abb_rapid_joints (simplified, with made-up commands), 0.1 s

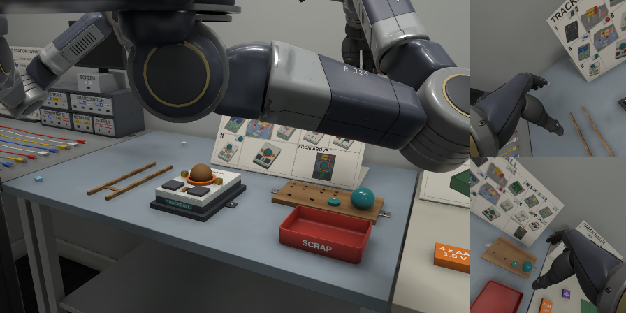R joints 61 82 -50 100 67 -99 26, 500 -315 273, 0 0 -100, 100 0 0, 95, tips 15 -9 124, 24 99 125, 6 103 125, -10 40 67, -21 39 61. L joints 42 72 -53 98 48 -99 34, 550 215 215, 0 0 -100, -100 0 0, 96, tips 15 12 123, 21 -106 124, 4 -106 125, -13 -107 122, -28 -104 102. Torso joints 519. Base. Camera -270 -466 382, 83 45 -32, 48 -88 0
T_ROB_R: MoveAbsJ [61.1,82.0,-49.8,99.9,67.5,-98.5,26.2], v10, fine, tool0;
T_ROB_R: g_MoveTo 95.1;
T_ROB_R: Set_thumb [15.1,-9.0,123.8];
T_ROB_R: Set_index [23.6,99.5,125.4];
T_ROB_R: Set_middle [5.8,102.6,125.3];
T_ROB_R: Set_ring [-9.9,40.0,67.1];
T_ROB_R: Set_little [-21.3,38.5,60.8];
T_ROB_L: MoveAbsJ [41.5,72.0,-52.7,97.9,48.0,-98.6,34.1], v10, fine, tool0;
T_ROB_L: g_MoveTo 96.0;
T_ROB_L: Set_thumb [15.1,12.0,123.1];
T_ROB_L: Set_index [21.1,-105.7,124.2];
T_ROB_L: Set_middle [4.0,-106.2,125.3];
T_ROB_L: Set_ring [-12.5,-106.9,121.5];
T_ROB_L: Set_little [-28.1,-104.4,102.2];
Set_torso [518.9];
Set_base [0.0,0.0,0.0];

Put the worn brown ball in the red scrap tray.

T_ROB_R: MoveAbsJ [59.6,81.1,-50.8,103.2,66.3,-99.3,30.1], v150, fine, tool0;
T_ROB_R: g_MoveTo 76.6;
T_ROB_R: Set_thumb [15.1,0.3,124.2];
T_ROB_R: Set_index [24.2,90.5,125.3];
T_ROB_R: Set_middle [5.9,93.6,125.3];
T_ROB_R: Set_ring [-9.9,40.0,66.8];
T_ROB_R: Set_little [-21.3,39.2,59.2];
T_ROB_L: MoveAbsJ [45.0,69.4,-52.9,101.7,48.0,-99.1,33.2], v200, fine, tool0;
Set_base [-0.2,0.0,0.0];
